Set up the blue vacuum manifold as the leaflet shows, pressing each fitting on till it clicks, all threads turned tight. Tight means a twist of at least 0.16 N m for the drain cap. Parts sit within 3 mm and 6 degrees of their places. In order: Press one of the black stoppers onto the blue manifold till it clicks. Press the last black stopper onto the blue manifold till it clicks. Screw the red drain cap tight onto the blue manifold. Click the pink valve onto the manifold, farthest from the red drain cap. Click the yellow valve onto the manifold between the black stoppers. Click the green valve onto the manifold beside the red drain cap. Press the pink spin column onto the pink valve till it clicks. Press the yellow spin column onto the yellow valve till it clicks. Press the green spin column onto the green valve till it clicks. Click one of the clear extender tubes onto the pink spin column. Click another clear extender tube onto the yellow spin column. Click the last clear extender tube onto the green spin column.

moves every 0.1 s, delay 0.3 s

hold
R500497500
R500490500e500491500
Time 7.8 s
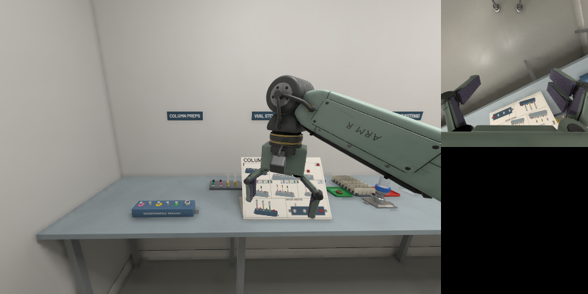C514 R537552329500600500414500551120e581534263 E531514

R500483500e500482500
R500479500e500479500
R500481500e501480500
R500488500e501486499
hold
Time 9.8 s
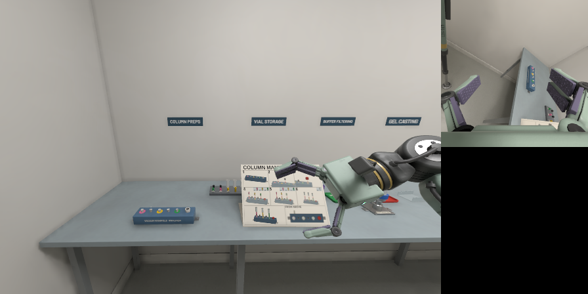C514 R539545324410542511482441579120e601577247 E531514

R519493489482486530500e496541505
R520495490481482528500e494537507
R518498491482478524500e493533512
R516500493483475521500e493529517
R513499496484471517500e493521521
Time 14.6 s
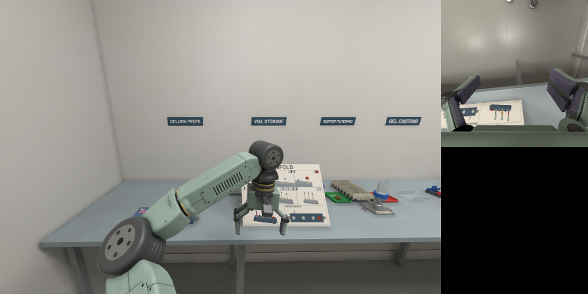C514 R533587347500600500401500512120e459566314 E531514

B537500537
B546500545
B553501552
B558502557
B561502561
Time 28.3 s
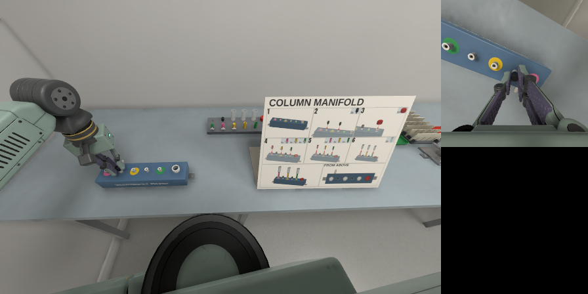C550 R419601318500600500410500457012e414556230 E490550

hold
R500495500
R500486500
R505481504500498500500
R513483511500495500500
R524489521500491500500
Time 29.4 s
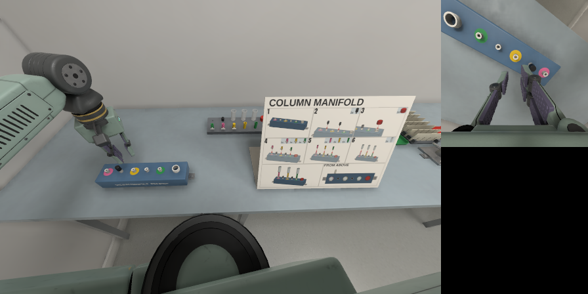C550 R429592327500600500416500445024e415548240 E490550

R546500541501482499500e506502554
R546501541501482499500e512498554
R545501540501483500500e515503554
R545500540501483500500e518505554
R545500540500483500500e525497551
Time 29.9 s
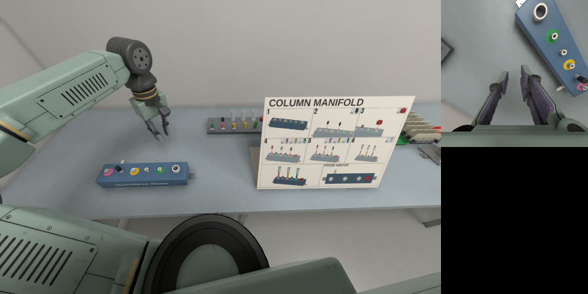C550 R451592347500600500436500423024e418542268 E490550

R546500541501482500500e530494549
R547500542501482500500e530506550
R546500541501482500500e533509549
R543502539501483500500
R543502538501484500500
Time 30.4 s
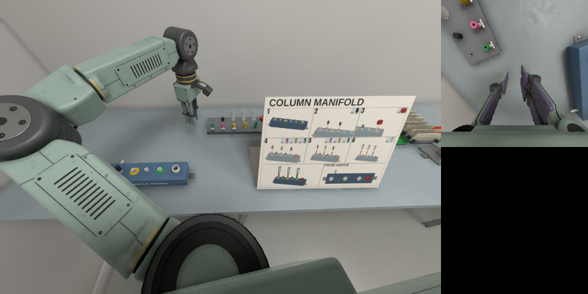C550 R479592371500600499467499405024e430541296 E490550

R536505533501487500500
R524508523501491500500
R513508514501494500500
hold
R500501501
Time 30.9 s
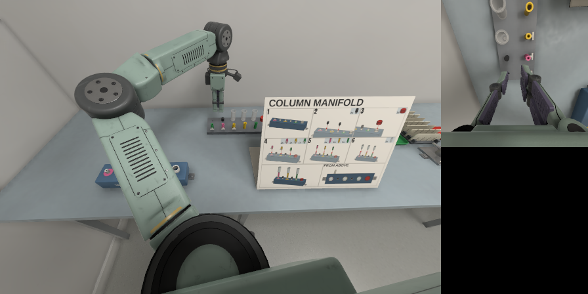C550 R502593392500600499497499400024e450544319 E490550

hold
hold
hold
hold
R499500500
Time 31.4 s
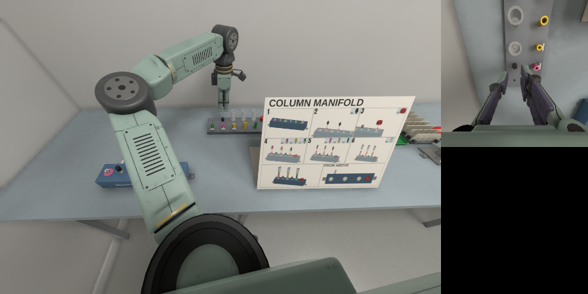C550 R506595396500600500502500400024e454545323 E490550

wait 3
R500511500
R500522500
R500530500
R500530500
R500525500
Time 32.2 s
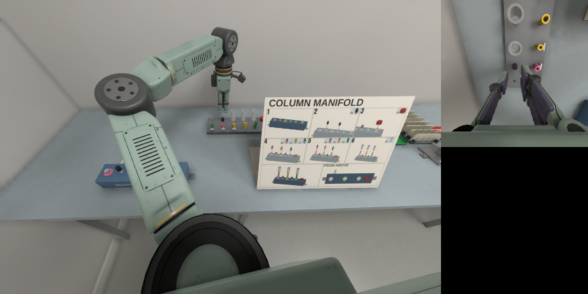C550 R506598396500600500502500400024e453546323 E490550

R500518500
R500509500
R500503500
hold
R500500500501500500476
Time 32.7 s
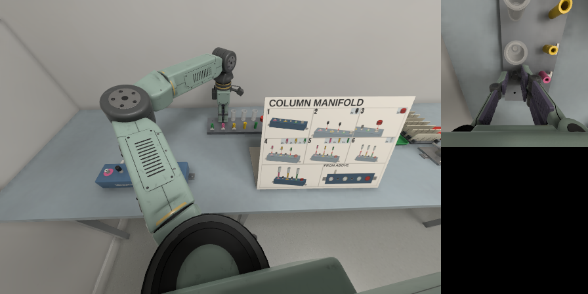C550 R505611396500600500502500400024e451552323 E490550

hold
hold
hold
hold
hold
hold
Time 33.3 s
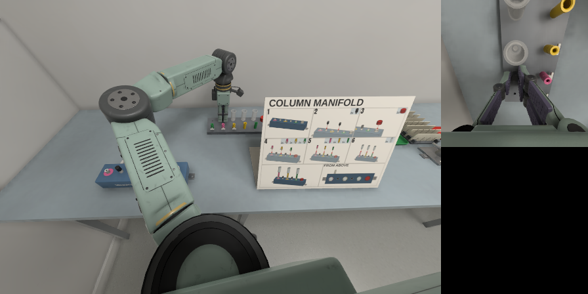C550 R506612396500600501502501400013e451553323 E490550

hold
hold
hold
R500489500
R499477499
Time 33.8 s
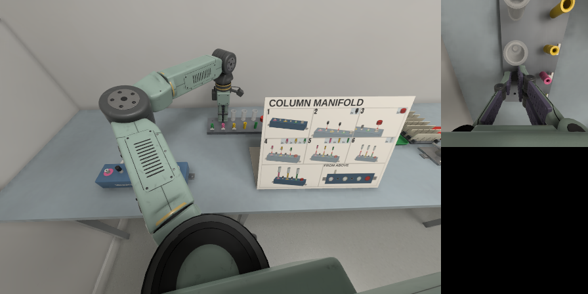C550 R505612396500600501502501400011e451553323 E490550

R495465494
R488461486
R476467473
R467479461
R462490455
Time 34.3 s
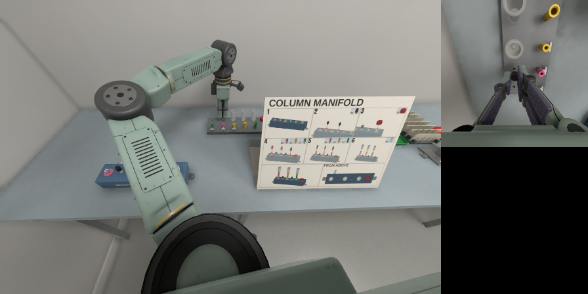C550 R505603394500600501502501400011e451548322 E490550

R459497452
R458501452
R459501452
R458501451498499500500
R458501451
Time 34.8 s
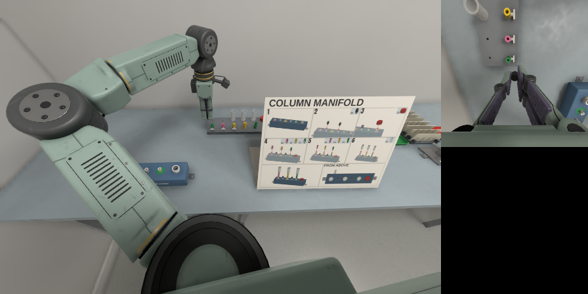C550 R487592374500600502502502400011e433542301 E490550

R459501452
R459500452
R458501451
R459501452
R463503456e497511444
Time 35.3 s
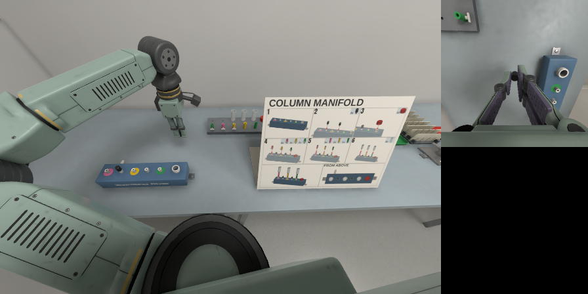C550 R465592348500600501503501400011e418544271 E490550

R467505461499499500500
R477509474
R487511486
R495508495
R498503499500500500500
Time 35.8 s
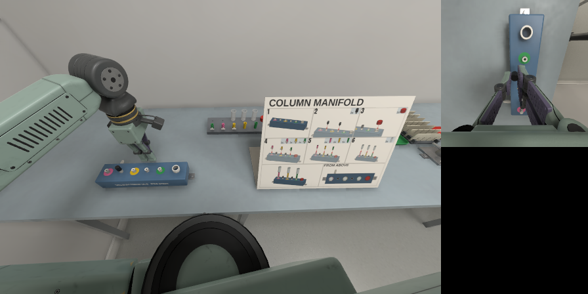C550 R445593325500600501503501400011e414551239 E490550

hold
R500500500
hold
hold
hold
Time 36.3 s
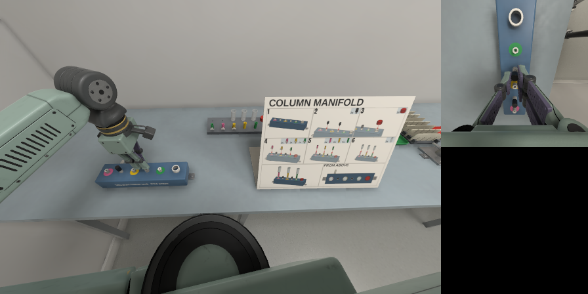C550 R440596319500600500504500400011e414554235 E490550

R501500500
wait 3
R500501500
R500502500
R500504500
R500505500
R500506500
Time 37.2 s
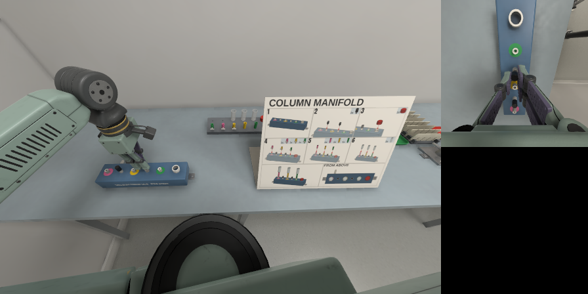C550 R440596319500600500504500400011e414554235 E490550

R500506500
R500505500
R500506500
R500506500
R500506500
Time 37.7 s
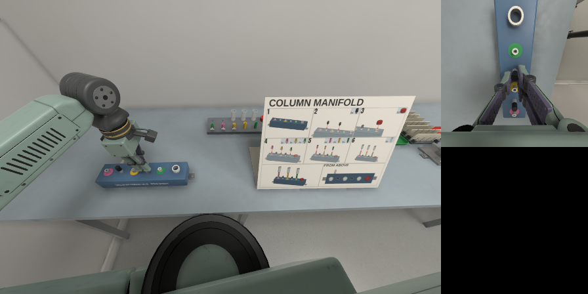C550 R440599319500600500504500400011e414555235 E490550

R500508500
R500511500
R500513501
R500515501
R500517501
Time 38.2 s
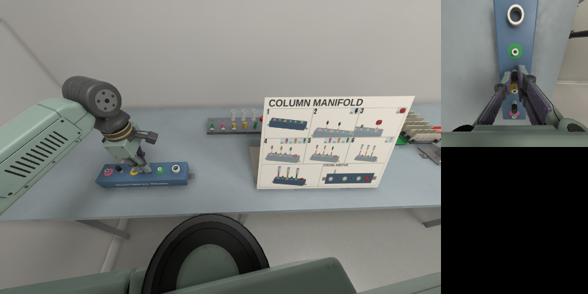C550 R440601320500600501504501400011e413556235 E490550

R500501501
hold
hold
hold
hold
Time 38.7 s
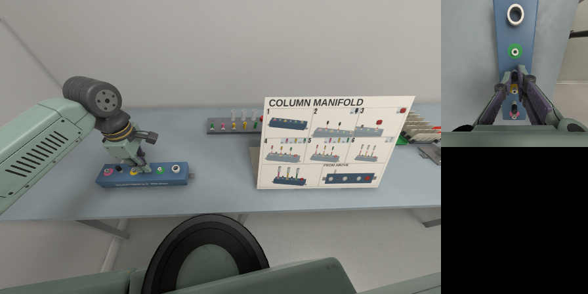C550 R440601319500600500504500400011e413556234 E490550

hold
R500500501
hold
R500499501
hold
hold
R500500500
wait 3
R500500500500500500513
hold
hold
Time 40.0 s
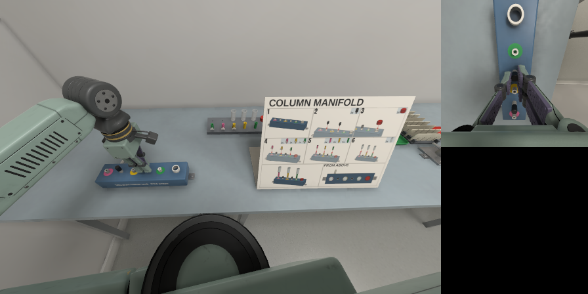C550 R440601319500600500504500400011e413556234 E490550

hold
hold
hold
R500496500
R500487500
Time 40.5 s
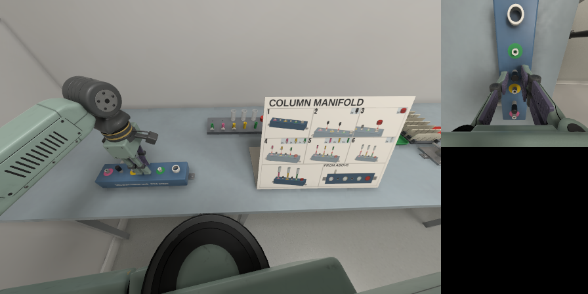C550 R440601319500600500504500400024e413556234 E490550

R503481503
R511483508
R522488515
R535493523
R544496530500500500522
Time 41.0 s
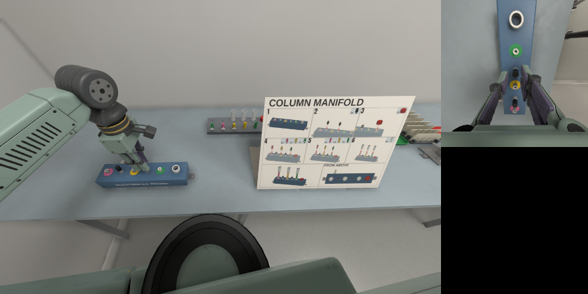C550 R442595320500600500504500400024e414553235 E490550

R548499533
R548500533
R549500533500501499500
R549500533e513499557
R551500533e517503560
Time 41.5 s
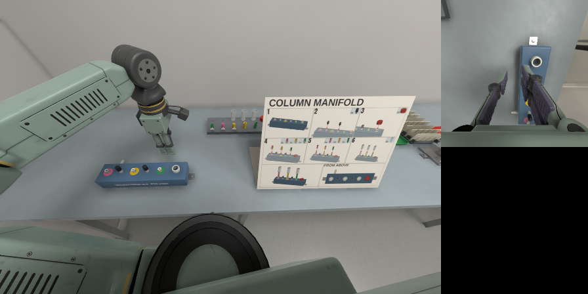C550 R463592335500600500504500400031e415545256 E490550

R550501533501500500500e523498556
R549500533
R550500534e530505554
R548500533e531512551
R548501533
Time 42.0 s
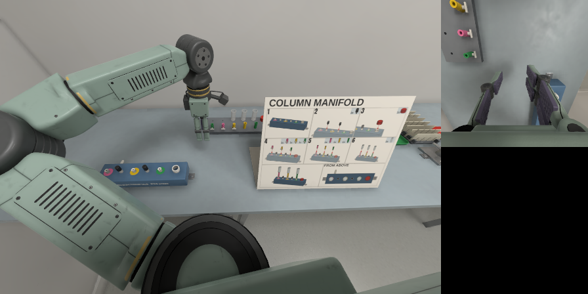C550 R490592353500600499503499400046e425542287 E490550

R549500533
R549500533501501500500
R549500534
R550500534
R549501534
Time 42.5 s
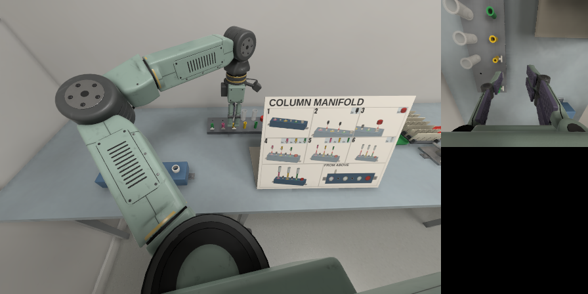C550 R517592371500600499503499400046e444543314 E490550

R548502534
R545503532
R540504528
R528507520
R516508512
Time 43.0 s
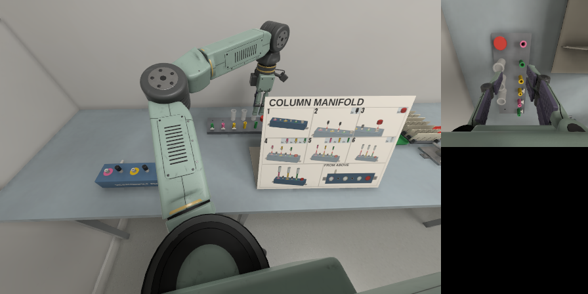C550 R545592389500600499502499400046e473544331 E490550

R505505506
hold
R499500501
hold
R500504500
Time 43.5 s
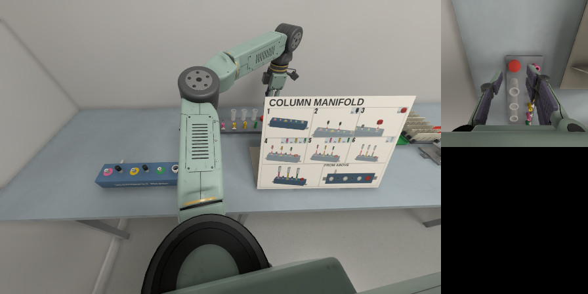C550 R556595396500600500502500400046e490548336 E490550

R500514500
R500524500500501500500
R500530500
R500529500
R500523500
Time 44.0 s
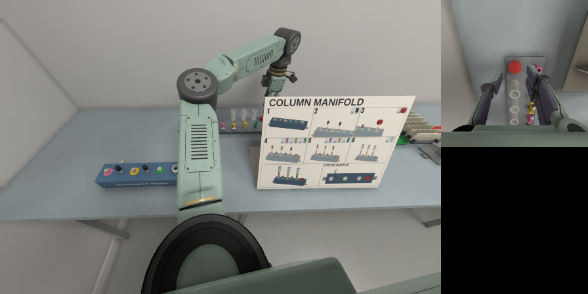C550 R556599396500600500502500400046e489549337 E490550

R500515500
R500507500
hold
hold
R500499500500500500472
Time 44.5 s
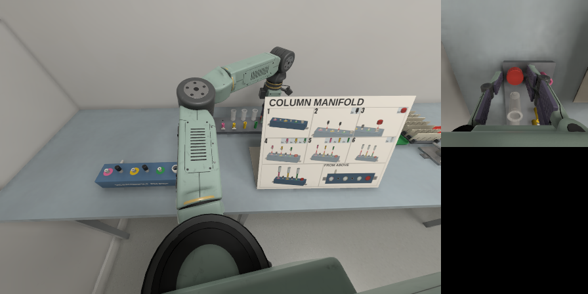C550 R556611396500600500502500400046e487555338 E490550

hold
R500500500
hold
hold
hold
hold
